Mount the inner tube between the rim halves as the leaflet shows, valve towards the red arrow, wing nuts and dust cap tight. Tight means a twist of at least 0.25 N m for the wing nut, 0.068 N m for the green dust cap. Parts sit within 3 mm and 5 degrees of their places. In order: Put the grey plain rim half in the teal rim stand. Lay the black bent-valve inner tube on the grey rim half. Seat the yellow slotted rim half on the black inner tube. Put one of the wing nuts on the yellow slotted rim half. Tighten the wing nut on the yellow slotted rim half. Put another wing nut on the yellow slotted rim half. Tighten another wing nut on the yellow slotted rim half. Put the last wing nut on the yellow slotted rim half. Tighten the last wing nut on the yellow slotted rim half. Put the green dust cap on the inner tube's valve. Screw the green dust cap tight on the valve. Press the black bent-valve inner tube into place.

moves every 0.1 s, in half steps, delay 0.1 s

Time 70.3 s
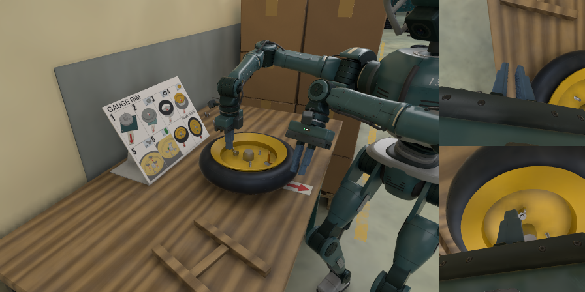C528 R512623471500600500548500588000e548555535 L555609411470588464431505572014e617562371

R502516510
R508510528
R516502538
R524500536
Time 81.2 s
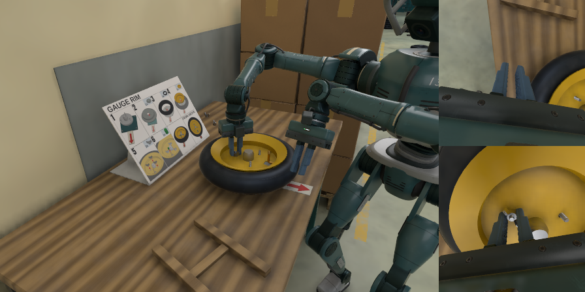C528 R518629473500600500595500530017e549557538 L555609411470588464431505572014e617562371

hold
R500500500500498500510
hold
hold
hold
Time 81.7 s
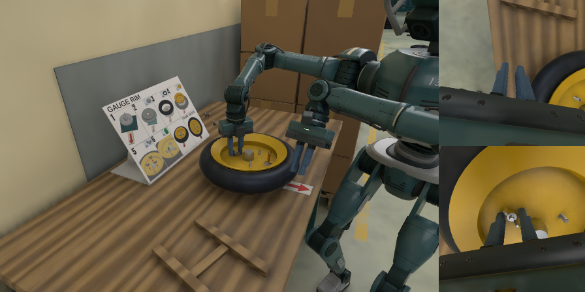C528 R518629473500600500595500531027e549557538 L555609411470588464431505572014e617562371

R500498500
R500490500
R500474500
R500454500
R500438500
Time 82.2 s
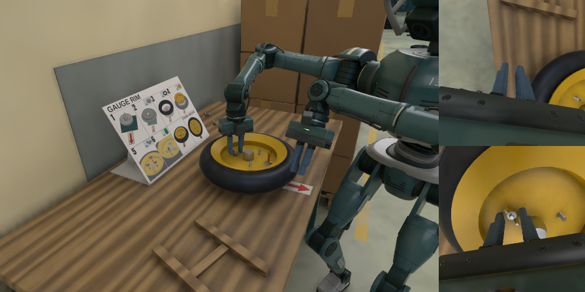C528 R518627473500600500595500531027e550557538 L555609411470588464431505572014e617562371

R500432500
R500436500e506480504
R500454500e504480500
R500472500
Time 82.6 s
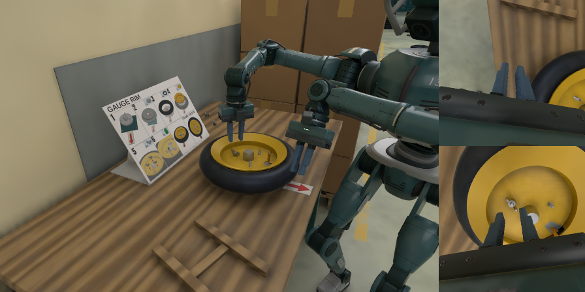C528 R518614473500600500595500531027e551554540 L555609411470588464431505572014e617562371

R500488500
hold
hold
hold
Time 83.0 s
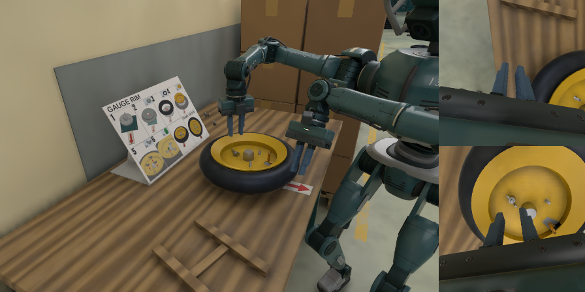C528 R518610473500600500595500531027e551552539 L555609411470588464431505572014e617562371

B495497500
B485491501
B471484502
B458477503
B451472503
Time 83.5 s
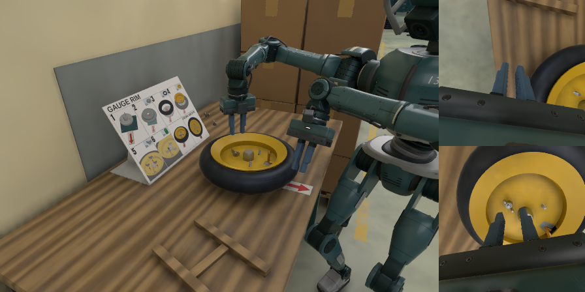C528 R520610478500600500595500532027e554552545 L558609416470588464430505572014e620562377

B449471503
B451472503
B457476503
B468482502
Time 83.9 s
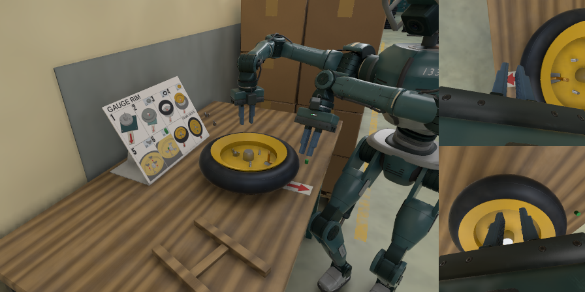C528 R531610501500600500595500533027e565552570 L569609440470588463430506571014e633562403

B482490501
hold
hold
hold
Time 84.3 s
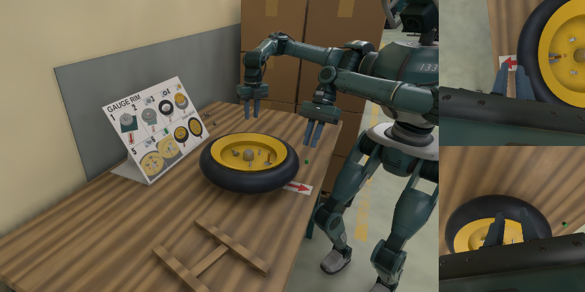C528 R535610508500600500594500533027e567552575 L573609447470588463429506571014e636562408

hold
hold
hold
hold
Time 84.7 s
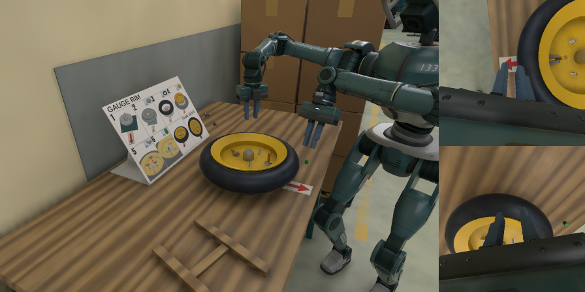C528 R534610508500600500594500533027e567552575 L572609446470588463429505571014e636562407

R494502512498508500500 L508498494504500498500
R488506526496520500500 L518496486508500494500
R475514550494538498500 L532494470516500488500
R463520572490554498500 L548490459522498482500
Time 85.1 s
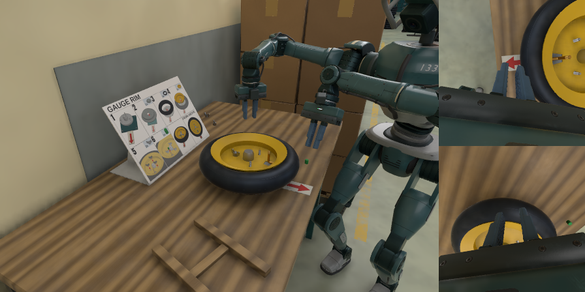C528 R533611511500600498597500524027e568553577 L575609445473590467430505571014e637562405

R455526589486566500500 L563488445528498476500
R451526599486574502503 L571486439534500472500
R449528605486580504500 L569486439534500474500e567504435
R449528601486578506500 L559490449528500478500e557494451
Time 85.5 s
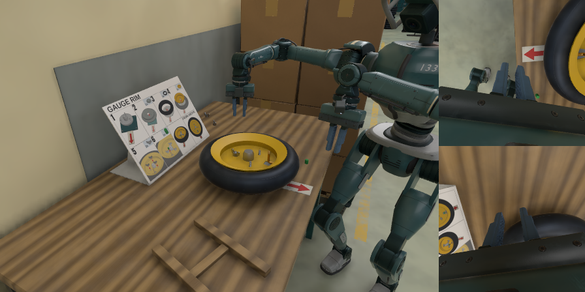C528 R523616530497599489597500474030e575561589 L588606433489599488430501571014e648564392

R449528603488578508500 L540492466518500484500e540492468
R447530605488580510500 L526496478512500490500
R449530603490580512500 L512498490
R449528603492578512500
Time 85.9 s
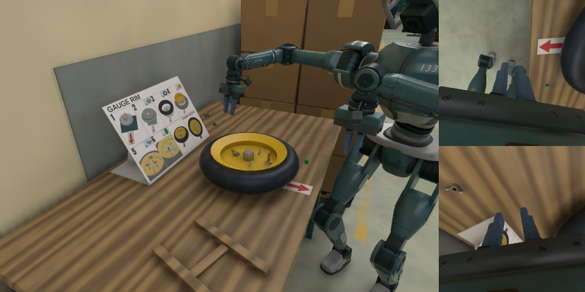C528 R513622552484598485567500425030e584568598 L596605426499600500429499571014e657564384

R449528603494578514500 L500500500500500498500
R447528603494578516500
R447528603498578516500
R449528603500578514500
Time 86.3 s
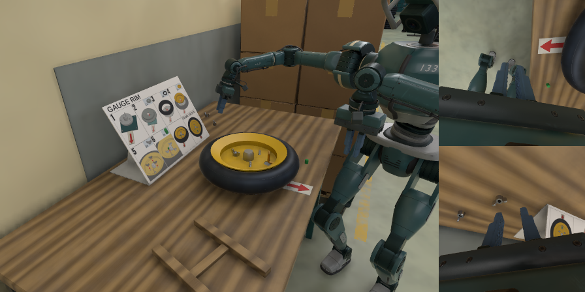C528 R502628574468595494516499401030e589571602 L596605426500600500429500571014e657563384

R449528601502580516500
R449528597504578516503
R451524589506570514500
R457522578506562512500
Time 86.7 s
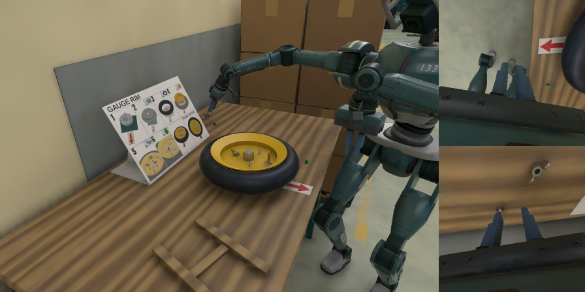C528 R492634596462591517459500409033e586569599 L596605426500600500429500571014e657563384

R469516554504544508500
R482510532504528504500
R490504514
R496502504502504502500
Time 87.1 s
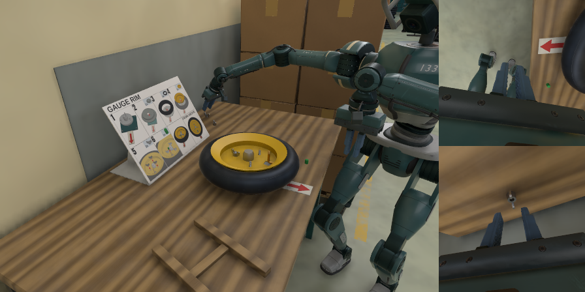C528 R486637606465588530435500424033e577568592 L596605426500600500429500571014e657563384

hold
hold
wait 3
R500502498
hold
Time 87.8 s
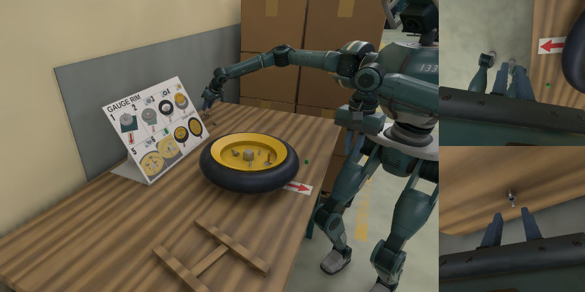C528 R486637606464588531434500425033e577568592 L596605426500600500429500571014e657563384

hold
hold
R500512496
R498524492
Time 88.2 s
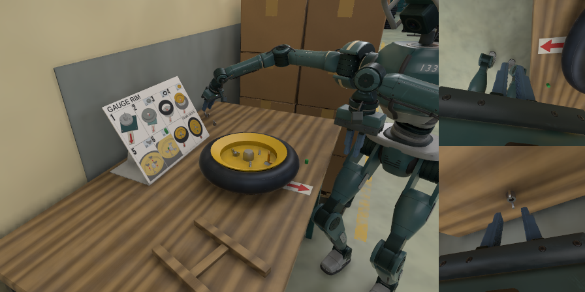C528 R486638606464588531434500424033e577568592 L596605426500600500429500571014e657563384

R498530492500500498500
R500528496
R500524500
R500522500500500500468
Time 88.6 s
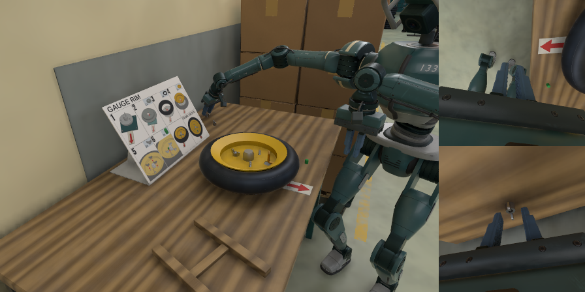C528 R486644605465588531434500425033e575569589 L596605426500600500429500571014e657563384

hold
hold
R500500500
hold
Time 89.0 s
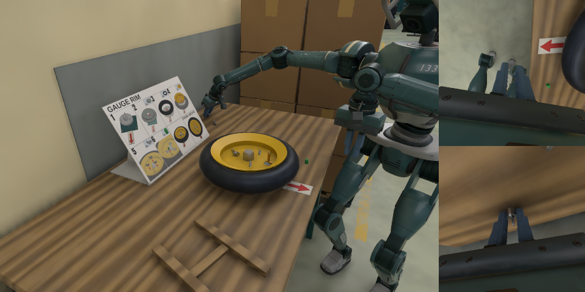C528 R486646605465588531434500425016e574569588 L596605426500600500429500571014e657563384

hold
R500498500
R500486500
R502470498
R506450490500496500500
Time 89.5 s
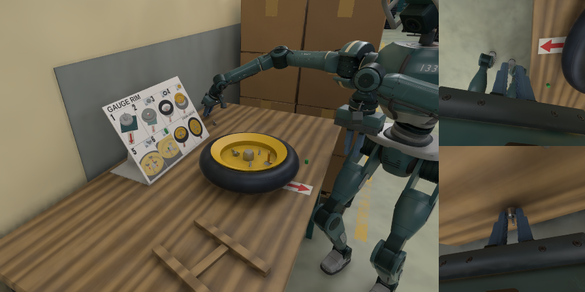C528 R486644605465588531434500425016e575569589 L596605426500600500429500571014e657563384

R510434474500492500500
R521426448500484500500
R531424426500476500500
R535426416500472500500
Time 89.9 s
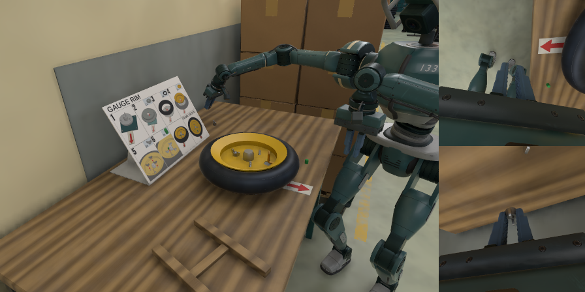C528 R489630597462588528441500419016e581568595 L596605426500600500429500571014e657563384

R537426414500472500500
R537426410500472500500
R537428410500472498500
R537438408500472498500
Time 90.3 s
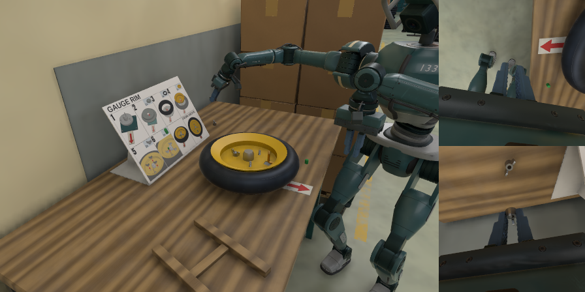C528 R497614579456588519459500409016e587569601 L596605426500600500429500571014e657563384

R539448404500472498500
R541462398500470498500
R543474392500470498500
R543490390498472498500
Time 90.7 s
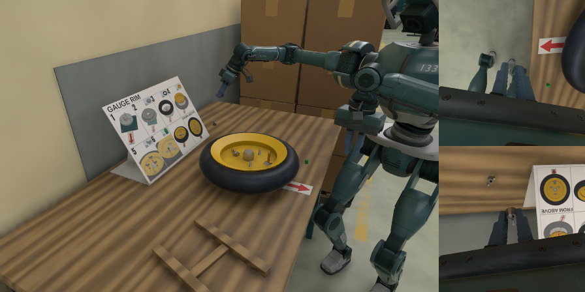C528 R505604559454588511479501402016e587568600 L596605426500600500429500571014e657563384

R545498389498472500500
R547502387500472500500
R547502385500470500500
R545502387500470498500e466480466
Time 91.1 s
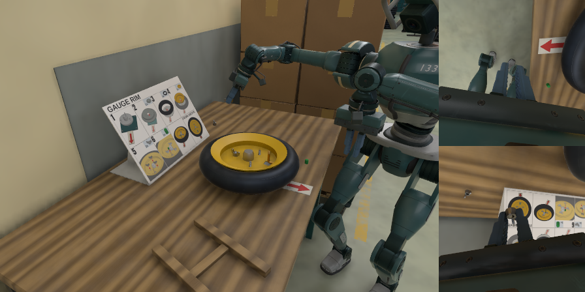C528 R514603535453588501499501400016e582566597 L596605426500600500429500571014e657563384

R545506391498472498500e466476462
R545512391498472500500e463476456
R545522391500472500500e461478450
R543532392500472500500
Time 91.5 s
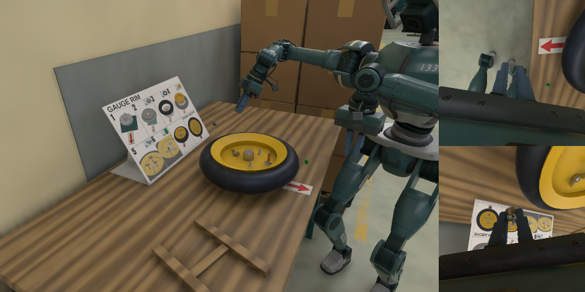C528 R523605512454588491520500402016e575562589 L596605426500600500429500571014e657563384

R543536394498470500500
R543542396498470498500
R543542396500472500500
R541540402500474500500
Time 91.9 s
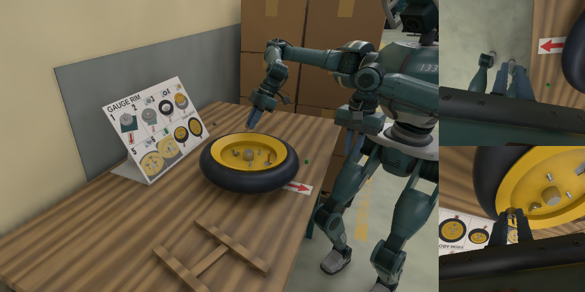C528 R533614487457588481542500409016e564559572 L596605426500600500429500571014e657563384

R535534418500478500500e475496438
R525526442498484500500
R516516462498490500500
R508506484
